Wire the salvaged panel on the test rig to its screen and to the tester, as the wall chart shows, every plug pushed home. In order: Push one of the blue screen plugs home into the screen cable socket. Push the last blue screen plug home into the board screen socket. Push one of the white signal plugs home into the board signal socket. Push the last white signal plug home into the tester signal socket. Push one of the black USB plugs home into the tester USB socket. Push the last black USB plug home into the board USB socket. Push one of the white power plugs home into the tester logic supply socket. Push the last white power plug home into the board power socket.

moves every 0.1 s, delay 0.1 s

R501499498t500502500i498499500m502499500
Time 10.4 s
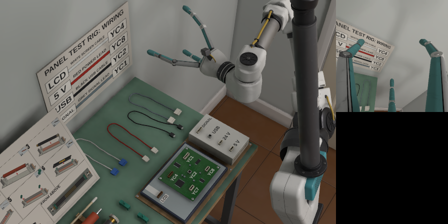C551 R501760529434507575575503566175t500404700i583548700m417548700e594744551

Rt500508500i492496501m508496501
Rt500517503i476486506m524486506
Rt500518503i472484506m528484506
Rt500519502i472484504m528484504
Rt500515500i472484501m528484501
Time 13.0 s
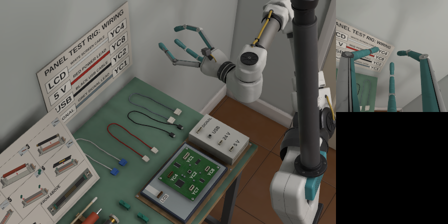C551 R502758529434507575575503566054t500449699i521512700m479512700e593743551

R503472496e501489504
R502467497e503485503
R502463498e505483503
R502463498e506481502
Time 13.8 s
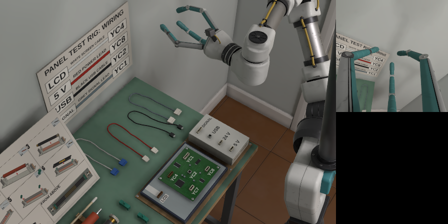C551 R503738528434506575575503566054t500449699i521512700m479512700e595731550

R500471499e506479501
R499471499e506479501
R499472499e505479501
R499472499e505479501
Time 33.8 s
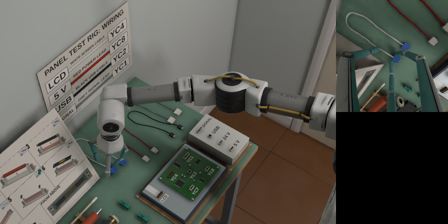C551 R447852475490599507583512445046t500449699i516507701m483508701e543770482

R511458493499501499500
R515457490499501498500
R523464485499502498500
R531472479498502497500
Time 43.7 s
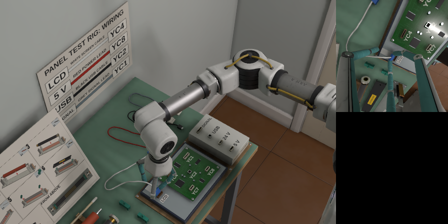C551 R486848449498600502575503433042t500449699i514501701m483502702e557769502

R501499498
hold
hold
hold
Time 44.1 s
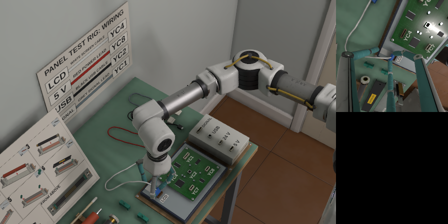C551 R486848449498600501575502434042t500449699i514501701m483502702e557769502

R500496499
R500494499
R499490500
R499489500501500501500
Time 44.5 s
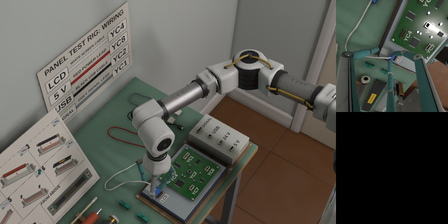C551 R486847449498600501575502434042t500449699i514501701m483503702e557769502

R501490498505500505500
R504494496509499511500
R506498495512499515500e504486507
R508500494514499517500e503488505
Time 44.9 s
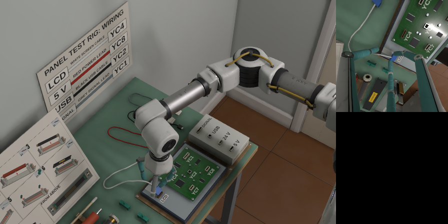C551 R486845449490599509574513435043t500449699i514503701m483504703e558766504

R508500494514499518500e501487503
R508501493514499518500e499491500
R508501493514499518500
R508501493514499518500
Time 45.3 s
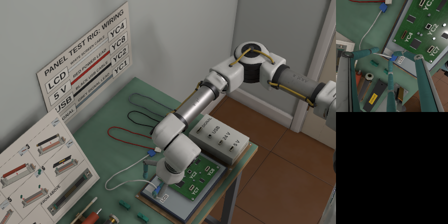C551 R487845449471593523570537439043t500449699i514503701m483504703e558762504

R508501493514499518500
R507501493514499518500
R507501493513499517500
R506501494511499515500
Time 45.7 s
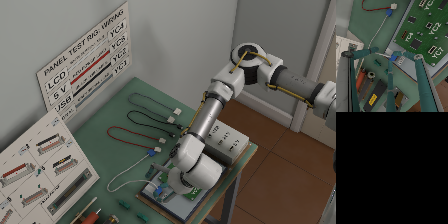C551 R488845448454581536562558447043t500449699i514503701m483504703e554762500

R504501495508500510500
R502500497
hold
hold
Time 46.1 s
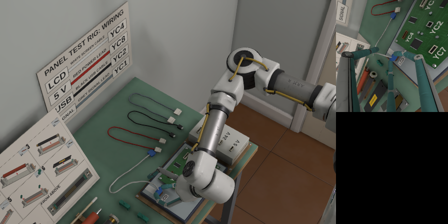C551 R488845447447574542556567452043t500449699i514503701m483504703e552763498

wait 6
R500499499500499500500
R499499500
R499500500
R500501500
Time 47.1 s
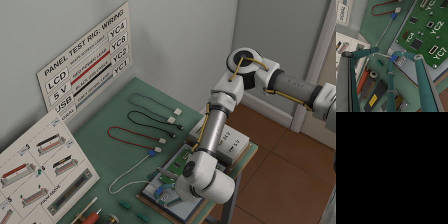C551 R488845447447574541557567452043t500449699i514503701m483504703e552763498

R501502499
R501502499
hold
R501501499
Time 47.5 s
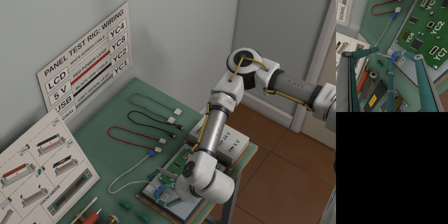C551 R488846448447574541557567452043t500449699i514503701m483504702e553763498

hold
R501501498
hold
R501502497
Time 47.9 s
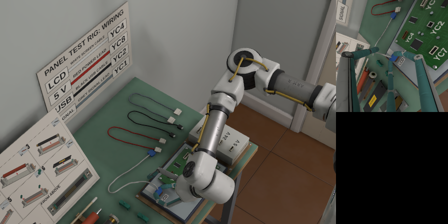C551 R488846447447574541557567452043t500449699i514503701m483503702e553763498

hold
R501502498
R502502498
hold
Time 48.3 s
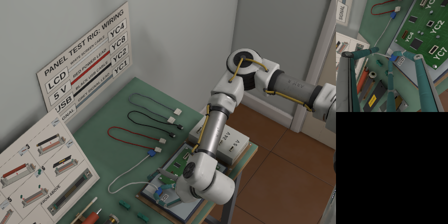C551 R488846447447574541557567452043t500449699i514502700m483503702e552763498

R502502498
R502502498
R502502498
R502502497
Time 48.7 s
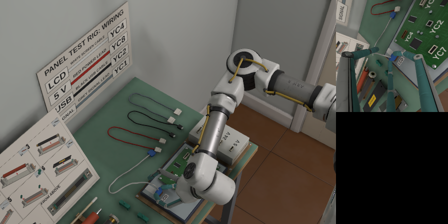C551 R489846447447574541557567452042t500449699i514501700m483502702e552764498

R502502497
R502502497
hold
R502502498
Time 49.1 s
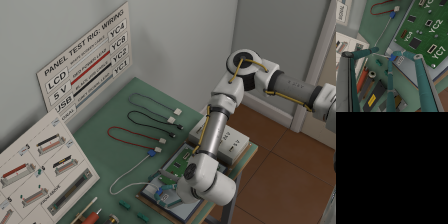C551 R489846447447574541557567452042t500449699i514501700m483502702e552764497

R502502498
hold
hold
hold
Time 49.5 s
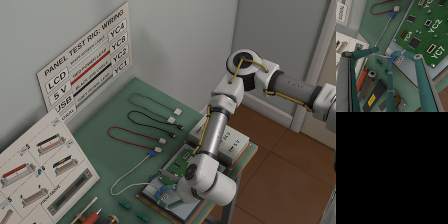C551 R489846447447574541557567452042t500449699i514501700m483502702e552764497

R500501499496500495500
R500500499492500490500
R499499501489500486500e512495515
R498499501488500484500
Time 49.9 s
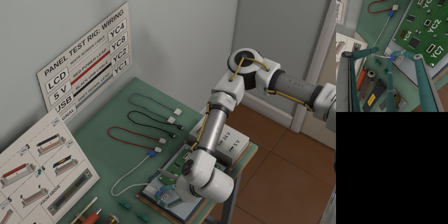C551 R490847447453580537561560448042t500449699i514500700m482501702e554763500

R497499501487500483500
R497499501487500483500
R497499501487500483500
R497500502487500483500
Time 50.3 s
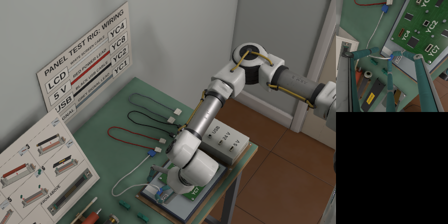C551 R490847447468591525570541441042t500449699i513501700m482501702e557763503

R496499502487500484500
R496499502487499484500
R496499502487499484500
R496500502488500484500
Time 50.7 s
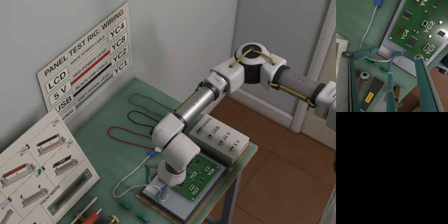C551 R489847447484598512575520437041t500449699i513502700m483503702e559765505

R497500501491500488500
hold
hold
hold
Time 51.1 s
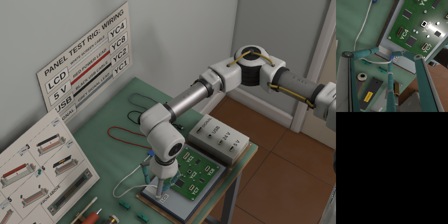C551 R489847447494600504577508436042t500449699i514502700m483503702e558766504

hold
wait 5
R500501499
hold
R500503499
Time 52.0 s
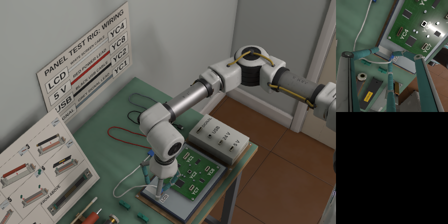C551 R489847447494600504577507436042t500449699i514502700m482503702e558766504

R500504499
hold
hold
Ri491502498m513501496
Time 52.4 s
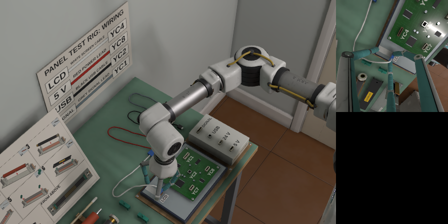C551 R489847447494600504577507436042t500449699i514502700m483503702e558767504

Ri477495491m523496492
Ri476494490
hold
Ri478498493
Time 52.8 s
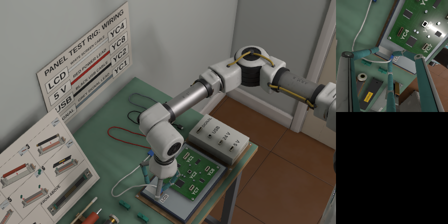C551 R489847447494600504577507436042t500449699i513499698m482502701e558767504

Ri479500494
hold
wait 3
R502502498
R502502497
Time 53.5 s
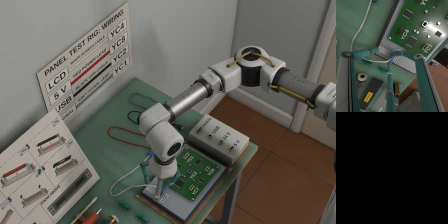C551 R489847447494600504577507436042t500449699i513499698m482501701e558767504

hold
hold
hold
R502505498
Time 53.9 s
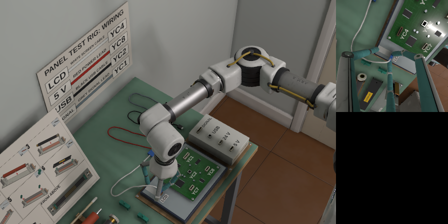C551 R489847447494600504577507436042t500449699i513499698m482501701e558767504

R502507498
R502509497
R501511498
R501512498
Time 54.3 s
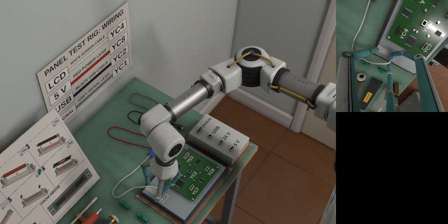C551 R489849446494600504577507436042t500449699i513500698m482501701e558767504

R501512499
hold
hold
hold
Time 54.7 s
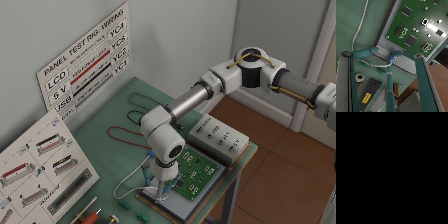C551 R490850446494600504577507436042t500449699i513499698m483500700e559768504

R498506501
R496505502
R496505502
hold
hold
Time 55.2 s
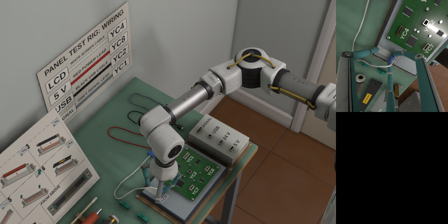C551 R489850447494600504577507436042t500449699i514501698m483502701e558768504

R498506501
hold
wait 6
R499503500
R499501500
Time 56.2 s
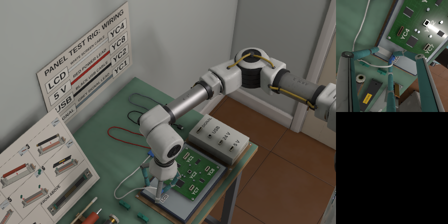C551 R489850447494600504577507436042t500449699i514502698m483503701e558768504

R499500499
hold
hold
hold
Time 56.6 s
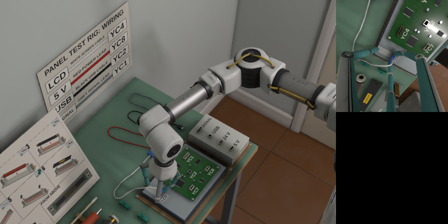C551 R489849447494600504577507436042t500449699i514502699m483503701e558768504

Ri515509500m490506500
Ri514508499m485509500
Ri513507498m484509499
Ri507505500m493505500
Ri498502501m505501499
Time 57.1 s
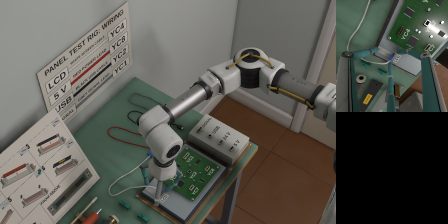C551 R488850447494600504577507436063t500449699i527510697m469512700e558768503

R501499499i495501502m509499499
Ri494500501m508499499
Ri496500501
hold
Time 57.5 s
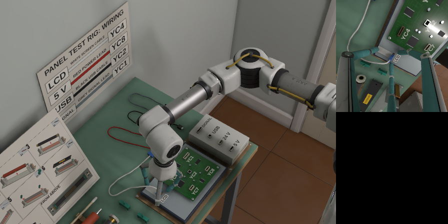C551 R489850447494600504577507436056t500449699i523512699m477512700e558768504

hold
Rm501501500
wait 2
R498496500
R496493501500499500500
R495490502
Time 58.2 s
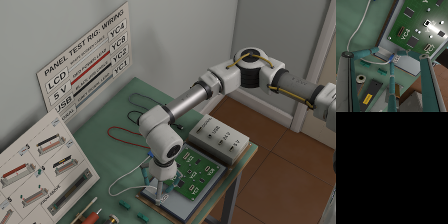C551 R488849447494600504577507437054t500449699i522512699m479513699e558768504

R494489502501498500500
R494489503
R494490502501498500500
R496492501
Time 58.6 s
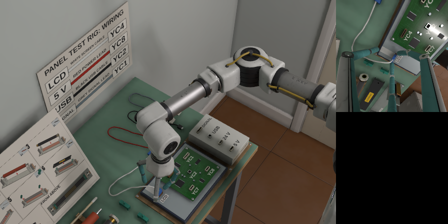C551 R486846449494600504578507438054t500449699i522512699m479513699e558766503

hold
hold
R500499499
hold
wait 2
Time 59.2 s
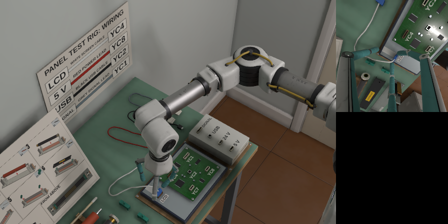C551 R486845449494600505578507438054t500449699i522512699m479513699e557765503

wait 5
R499498496506500495500
R497497494511500491500
R496497493511500491500
hold
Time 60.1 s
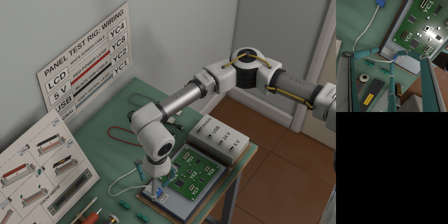C551 R485845448501599512579507439054t500449699i522512699m479513699e552764497

R500498498504500498500
hold
hold
hold
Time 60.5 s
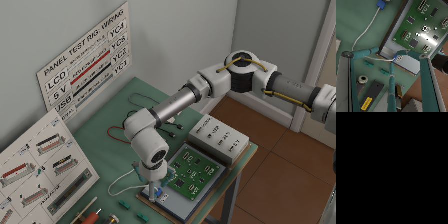C551 R485845448503599515579507439054t500449699i522512699m479513699e550763495

Ri490495500m510494500
Ri488494500m512493500
hold
Ri491496499m513494499
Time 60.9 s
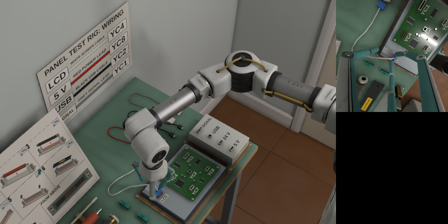C551 R485845448503599515579507439044t500449699i515506700m485507701e550763495

Ri486496498m517494497
Ri481497496m521494495
Ri474498493m522497494
Ri469499490m523501492
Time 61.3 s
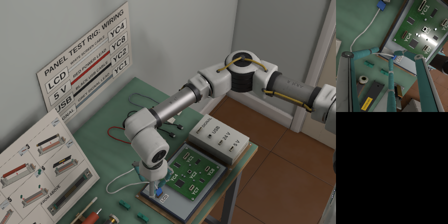C551 R485844449503599515579507439040t500449699i517505702m490501701e550763495

Ri466501489m522506492
hold
hold
hold
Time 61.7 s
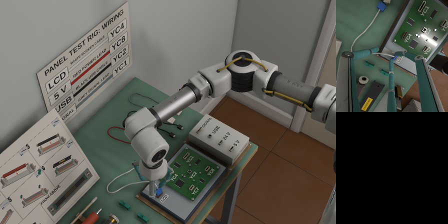C551 R485844449503599516579507439041t500449699i515508702m488504700e550763495

R502501496498500501500
R504501495497500502500
R505501495
R506502494496500502500
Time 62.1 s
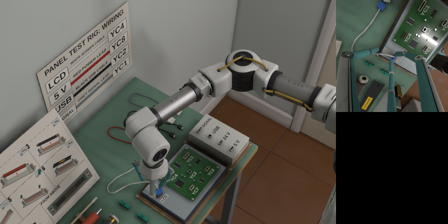C551 R486844449501599514579507439041t500449699i515508702m488504700e551763496

R506503494496500502500
R506503494496500503500i492497496m504502499
Ri487496494m506503498
Ri485497493m508504498
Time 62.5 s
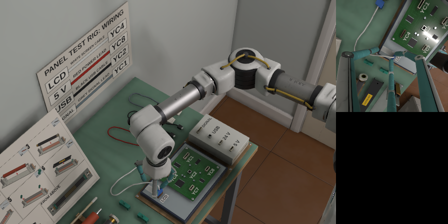C551 R487844447499599511579508439041t500449699i516505701m487504700e553764499

Ri479498492m511505497
Ri474498491m515506497
Ri470499491m518506497
hold
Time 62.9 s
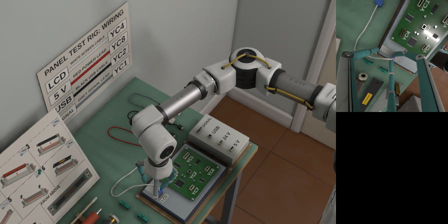C551 R487844447498599510579508439042t500449699i514506699m486506700e554764499

hold
hold
hold
hold
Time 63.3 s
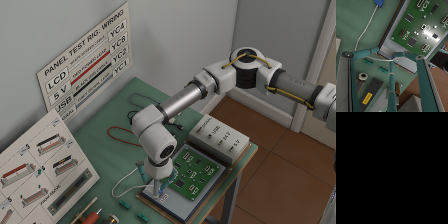C551 R487844447498599510579508439043t500449699i513507700m486509701e554764499

R500503497
hold
R500504497
R500506498
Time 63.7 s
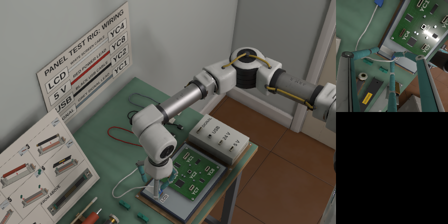C551 R487844447498599510579507439043t500449699i513507700m486509701e554764499

R500508498
R500510499
Ri493498500m508493497
R499510499i489496499m512490496
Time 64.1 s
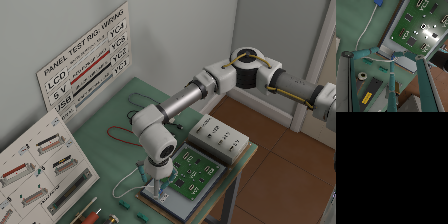C551 R487844447498600510579507439042t500449699i514506700m487509700e554764499

Ri485496498m515487495
Ri479498497m517489495
Ri473502494m519491494
Ri468505492m521493494
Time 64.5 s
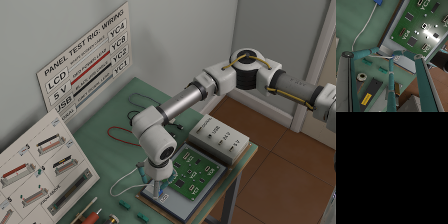C551 R487845447499600510579507439040t500449699i515502702m488503700e554765499

hold
hold
hold
hold
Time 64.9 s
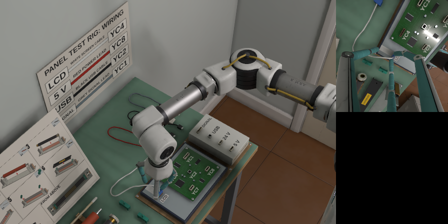C551 R487845447498600510579507439041t500449699i514504702m487505701e554764499

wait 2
R499502499
R499500499
R499499499
R500499498
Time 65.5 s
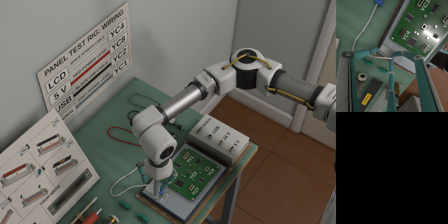C551 R487845447499600510579507439041t500449699i514505702m487505701e554764499

hold
hold
Ri510506500m493504500
Ri516509500m487507500
